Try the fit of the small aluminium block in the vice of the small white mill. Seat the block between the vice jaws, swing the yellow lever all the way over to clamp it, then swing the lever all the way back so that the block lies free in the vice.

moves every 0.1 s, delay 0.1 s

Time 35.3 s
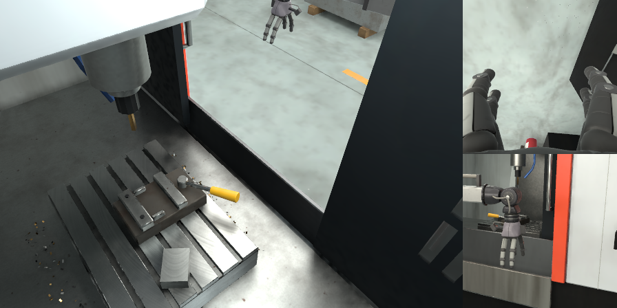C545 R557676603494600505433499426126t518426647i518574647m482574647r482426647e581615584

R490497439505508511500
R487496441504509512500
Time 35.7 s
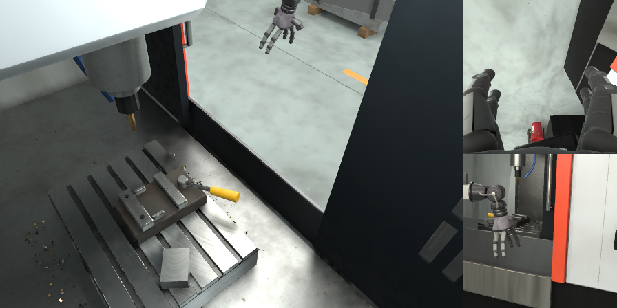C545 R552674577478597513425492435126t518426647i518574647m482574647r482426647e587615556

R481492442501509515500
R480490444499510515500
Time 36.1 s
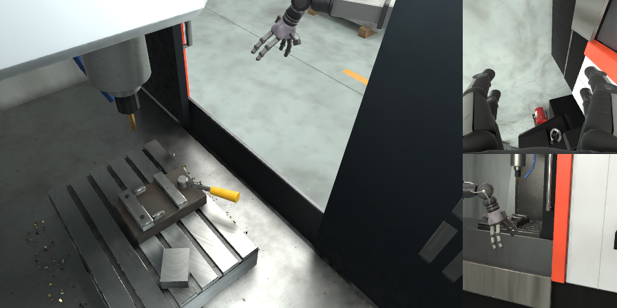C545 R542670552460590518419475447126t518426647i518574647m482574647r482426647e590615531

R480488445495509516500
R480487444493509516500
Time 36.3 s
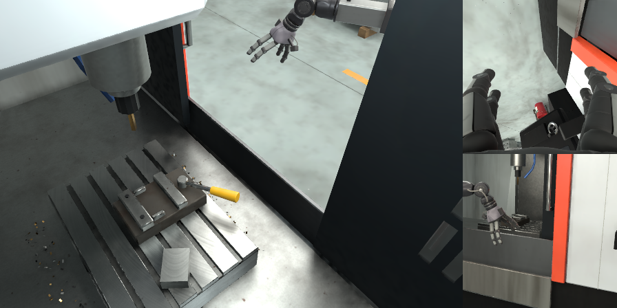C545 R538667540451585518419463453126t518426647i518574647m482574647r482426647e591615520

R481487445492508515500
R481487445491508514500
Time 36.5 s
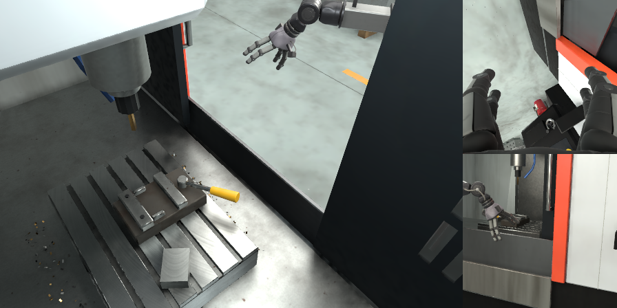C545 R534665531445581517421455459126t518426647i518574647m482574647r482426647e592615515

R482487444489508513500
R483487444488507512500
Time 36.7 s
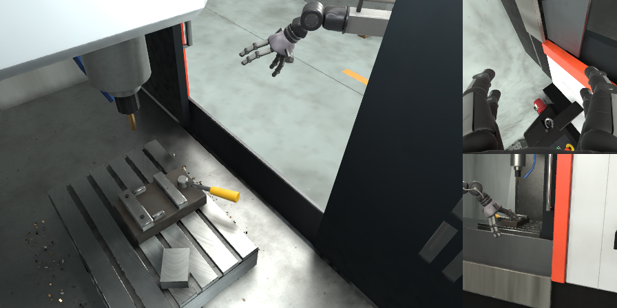C545 R529661516436576515424442470126t518426647i518574647m482574647r482426647e593615501

R485488443486507511500
R486489443485506510500
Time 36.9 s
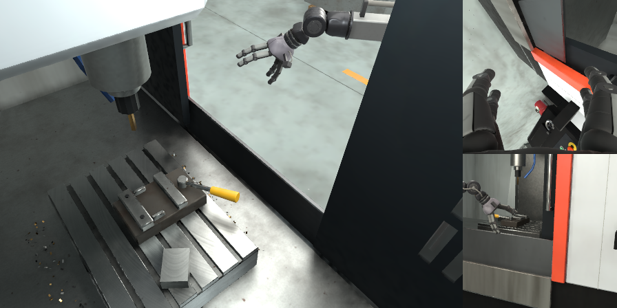C545 R526659506432572512427435477126t518426647i518574647m482574647r482426647e593615497

R488491442484506508500
R492495442483506505500
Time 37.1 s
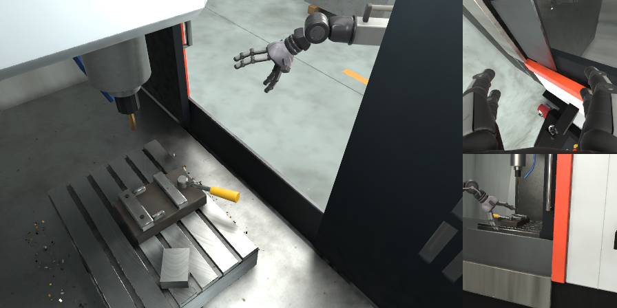C545 R523657490427568506432427492126t518426647i518574647m482574647r482426647e593615484

R494497441482507502500
R494498440482507501500
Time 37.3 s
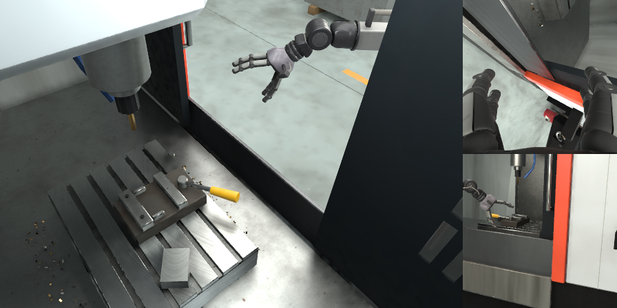C545 R522656478426567501433426505126t518426647i518574647m482574647r482426647e592615476

R494499439481507501500
R494499441481507500500
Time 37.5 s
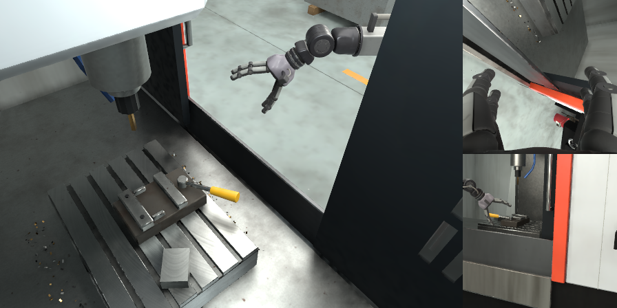C545 R520656464425566497434427519126t518426647i518574647m482574647r482426647e591615467

R493499440480507499500
R492499440479508498500
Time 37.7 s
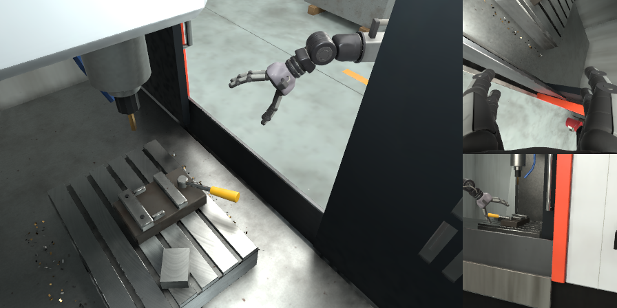C545 R519656454425566493435430530126t518426647i518574647m482574647r482426647e590615463

R492499440479508497500
R491499439479509497500
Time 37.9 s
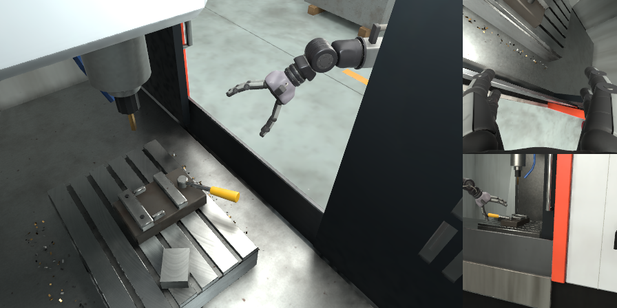C545 R517655437426566485436439548126t518426647i518574647m482574647r482426647e587615450

R489499441479509496500
R488499441478509495500
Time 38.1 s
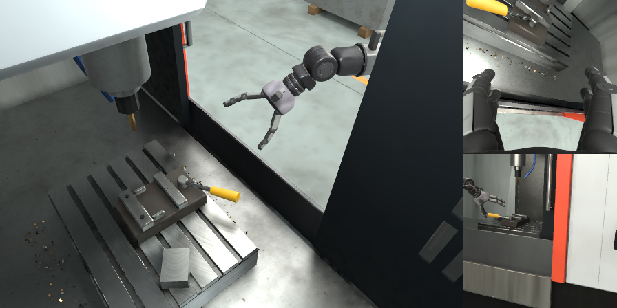C545 R515655424427566481439450561126t518426647i518574647m482574647r482426647e584615441

R486498442478509495500
R484498441478510494500
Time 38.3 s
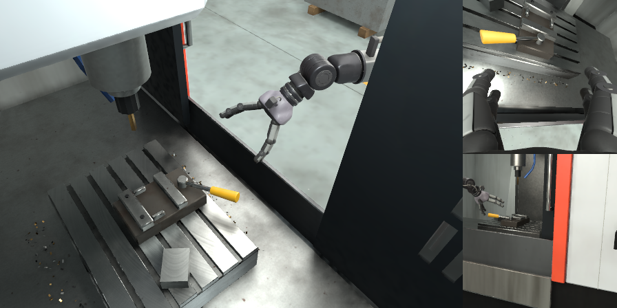C545 R513655415428565477441459570126t518426647i518574647m482574647r482426647e582615437

R481498442479510493500
R478498443480509493500
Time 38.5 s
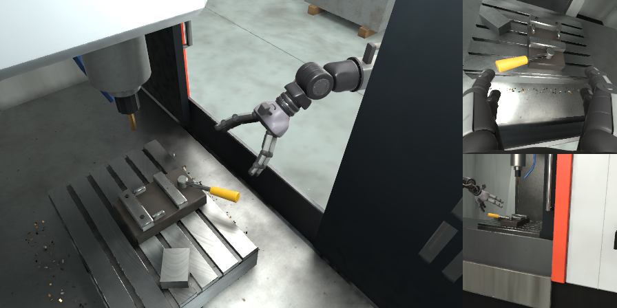C545 R508654399429564471446478581126t518426647i518574647m482574647r482426647e576615424

R473498445482507494500
R468498449486505495500
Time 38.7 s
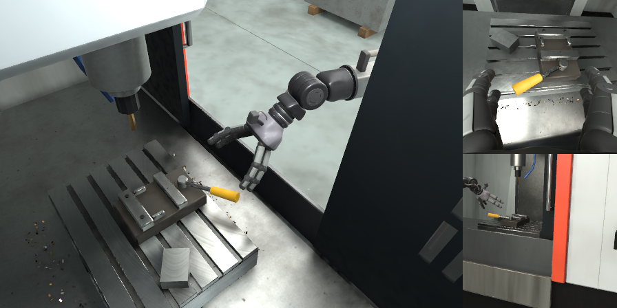C545 R503654387431564466450492586126t518426647i518574647m482574647r482426647e569615416

R463498454491501497500
R461498461496498500500
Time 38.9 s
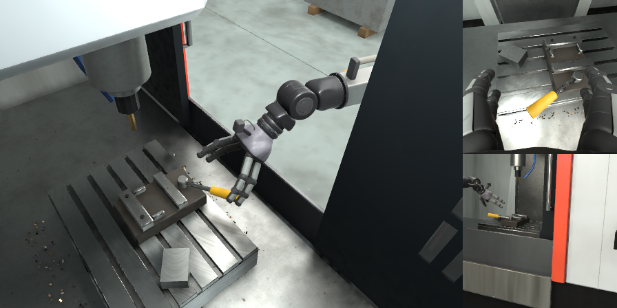C545 R495654376432563463452499588126t518426647i518574647m482574647r482426647e560615408

R465498471499497501500
R472498481499498501500
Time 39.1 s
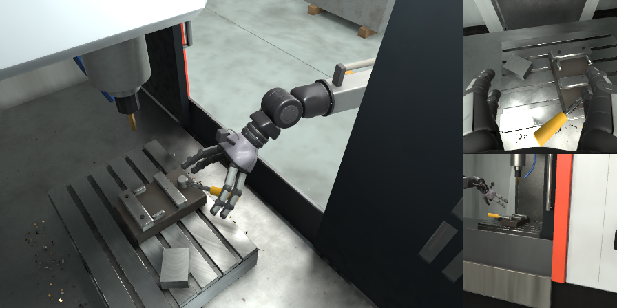C545 R487653369432562461450500586126t518426647i518574647m482574647r482426647e552615402

R482498490499499501500
R492499497
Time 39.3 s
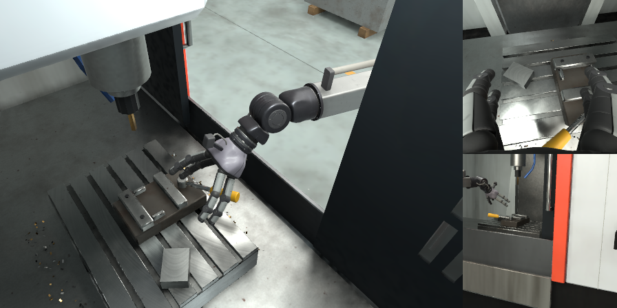C545 R483653367432562460449500586126t518426647i518574647m482574647r482426647e549615401

hold
hold
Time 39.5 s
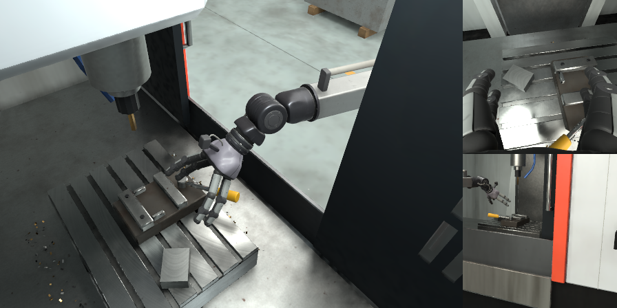C545 R482653367432562460449500586126t518426647i518574647m482574647r482426647e547615400

hold
R500503500e501503500
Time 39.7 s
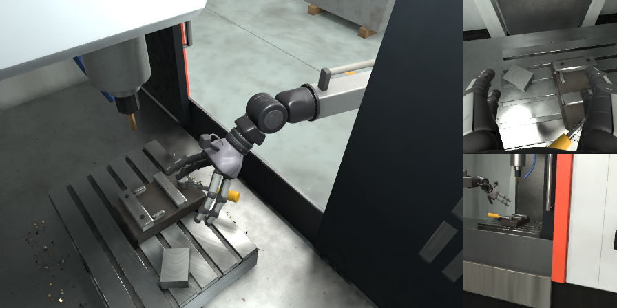C545 R482653367432562460449500586126t518426647i518574647m482574647r482426647e547615400

R500510500e500510500
R500518500e500518500
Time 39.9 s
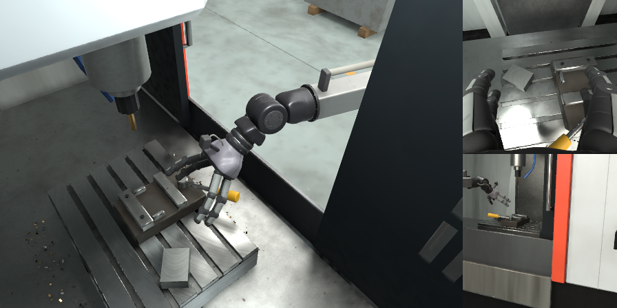C545 R482654367432561460449500586126t518426647i518574647m482574647r482426647e547616400

R500522500e500522500
R500520500e500520500
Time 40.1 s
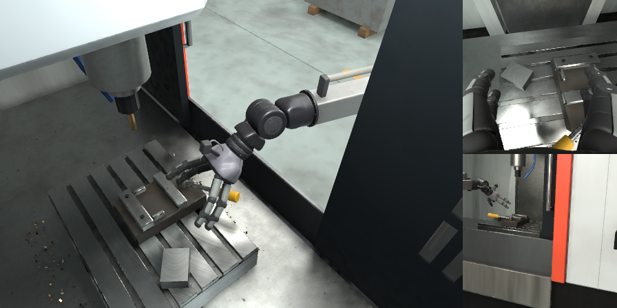C545 R482658367432561460449500586126t518426647i518574647m482574647r482426647e547619400

R500513500e500513500
hold
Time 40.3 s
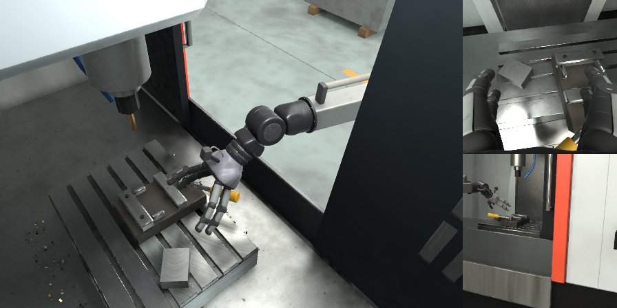C545 R482662367432561460449500586126t518426647i518574647m482574647r482426647e547624400

hold
hold
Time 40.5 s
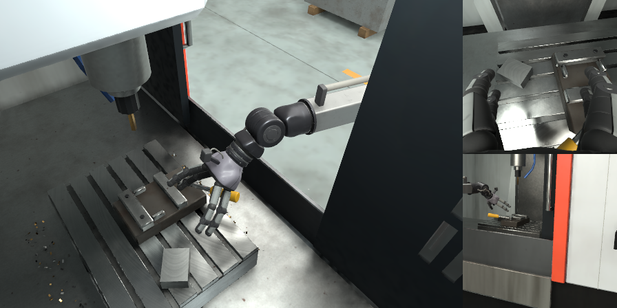C545 R482662367432561460449500586126t518426647i518574647m482574647r482426647e547625400

hold
R496502492501502499500
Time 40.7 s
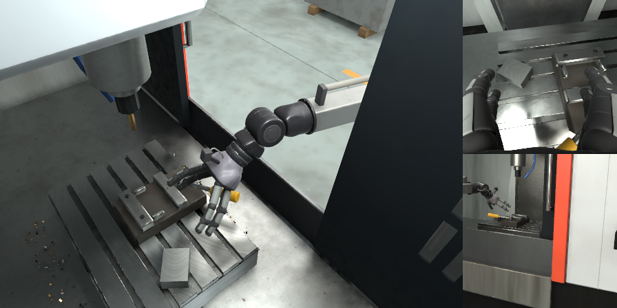C545 R482662367432561460449500586126t518426647i518574647m482574647r482426647e547624400

R492504484501504498500
R487507475502506496500
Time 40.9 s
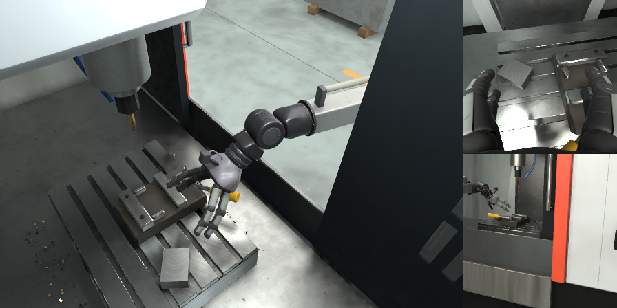C545 R481663365432562461451500587126t518426647i518574647m482574647r482426647e547624399

R484508468502507495500
R481508465502508495500
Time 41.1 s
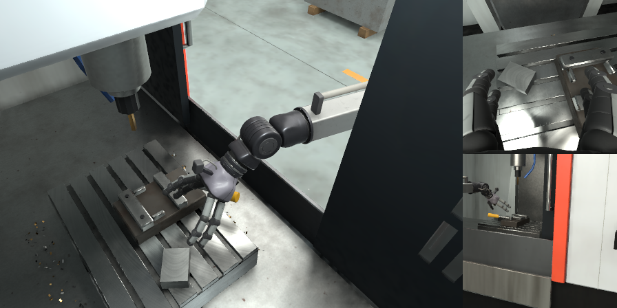C545 R477665357432566467456501590126t518426647i518574647m482574647r482426647e541624388

R482508466502508496500
R485506472502507496500
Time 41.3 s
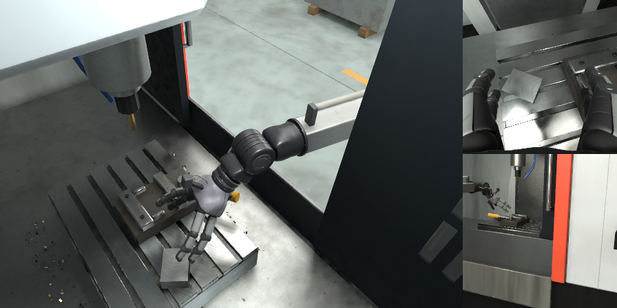C545 R474666352433568470460501592126t518426647i518574647m482574647r482426647e539624383

R490505480502505497500
R495502491
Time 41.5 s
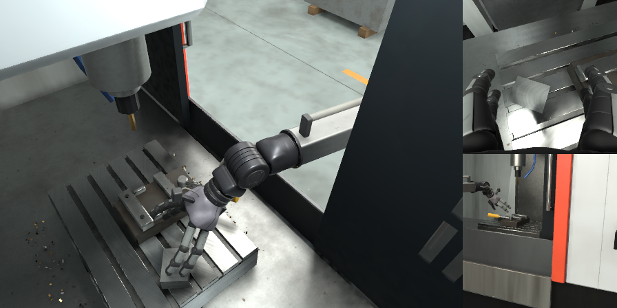C545 R471668346433570475465500594126t518426647i518574647m482574647r482426647e535624374

R499500497
hold
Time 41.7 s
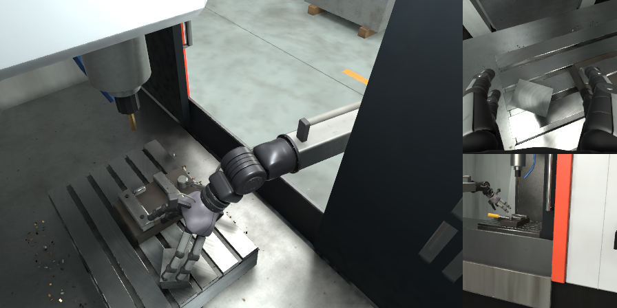C545 R470668345434571476466500594126t518426647i518574647m482574647r482426647e533624371

hold
R500501500
R500505500e500505500
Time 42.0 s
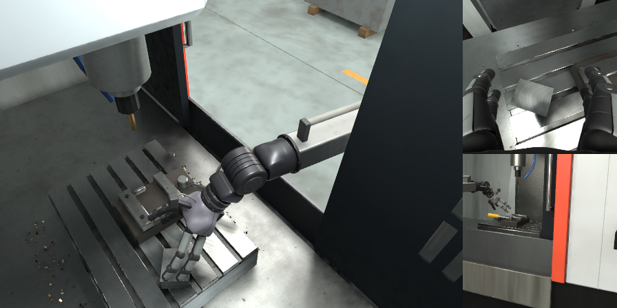C545 R470668344434571476466500594126t518426647i518574647m482574647r482426647e534624371

R500513500e500514500
R500522500e499520500
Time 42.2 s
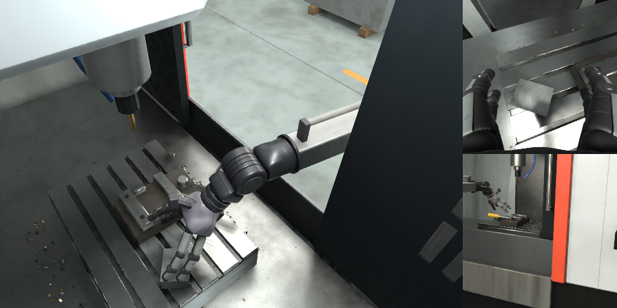C545 R470669345434571476466500594126t518426647i518574647m482574647r482426647e534627371

R499525500e498522500
R500525500e499523500
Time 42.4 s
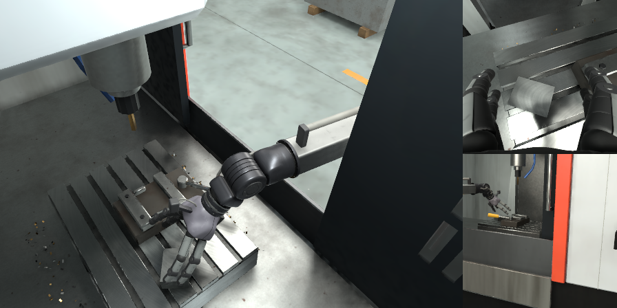C545 R470673345434571476466500594126t518426647i518574647m482574647r482426647e534629371

R500520500e501521500
R500512500e501513500
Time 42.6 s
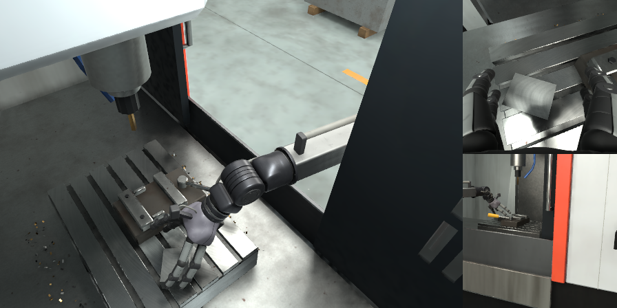C545 R470680345434571476466500594126t518426647i518574647m482574647r482426647e533637371

hold
hold
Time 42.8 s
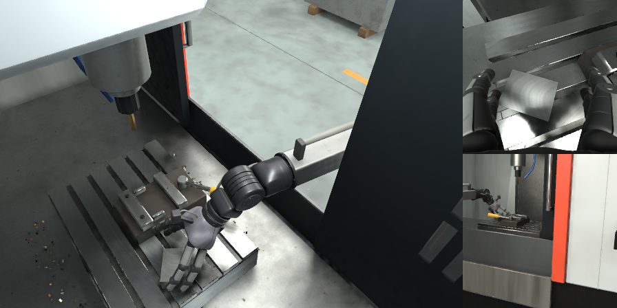C545 R470682345434571476466500594126t518426647i518574647m482574647r482426646e533638371

hold
hold
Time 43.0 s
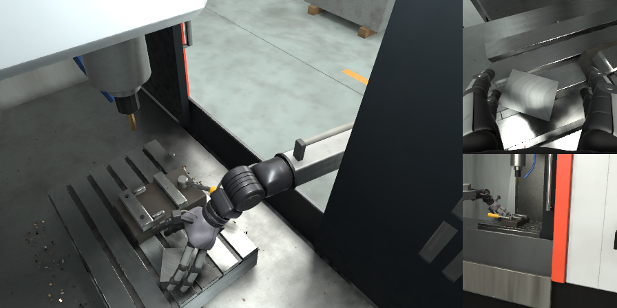C545 R470681345434571476466500594126t518426647i518574647m482574647r482426646e533638371

R500500501t500503500i500497500m500497500r500503500
R499500501t500508500i500492500m500492500r500509500
R499500501t500512500i500488500m500488500r500512500
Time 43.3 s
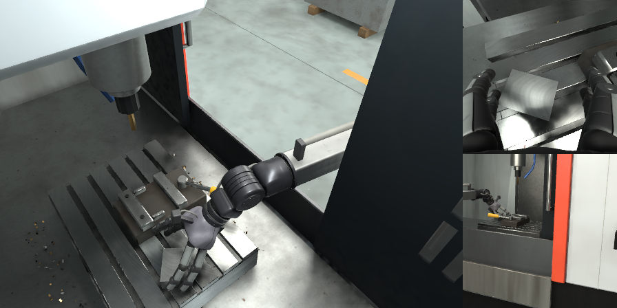C545 R470681345434571476466500594125t518429647i518570647m482570647r482429647e533638371

Rt500511500i500489500m500489500r500498500
Rt500508500i500489500m500489500r500494500
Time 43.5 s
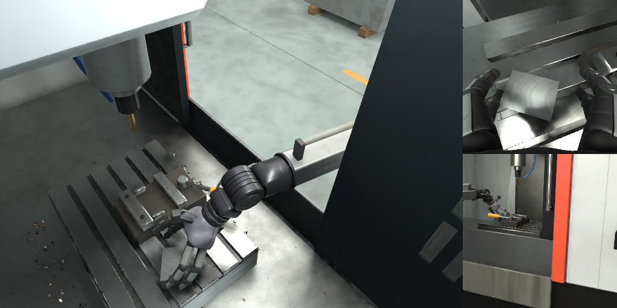C545 R470681345434571476466500594108t518438647i518562647m482562647r482434647e533638371

Rt500506500i500489500m500489500
Rt500504500i500489500m500489500
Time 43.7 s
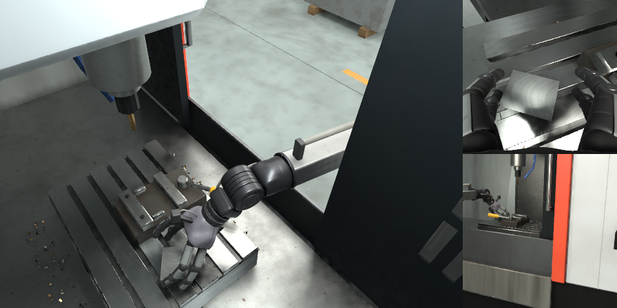C545 R470681345434571476466500594101t518441647i518558647m482558647r482428647e533638371

Rt500505500i500489500m500489500
Rt500506500i500489500m500489500
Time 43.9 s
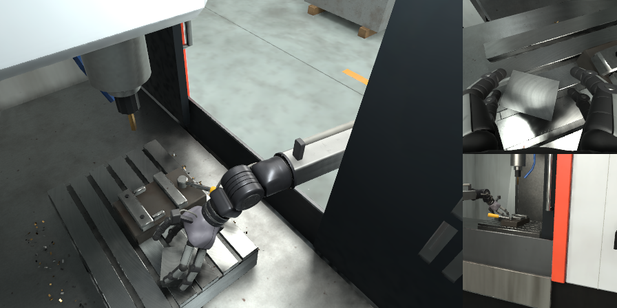C545 R470681345434571476466500594089t518444647i518550647m482550647r482427647e533638371

Rt500506500i500496500m500496500
Rt500506500i500496500m500496500
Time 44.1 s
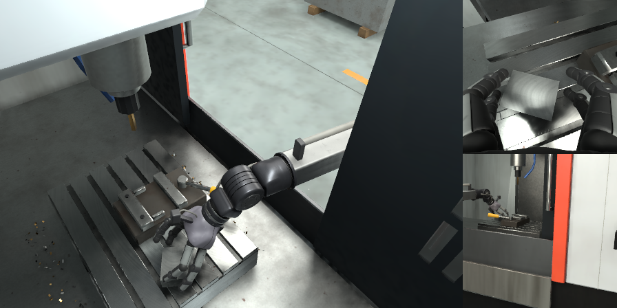C545 R470681345434571476466500594081t518448647i518545647m482545647r482427647e533638371

Rt500506500i500497500m500497500
Rt500506500
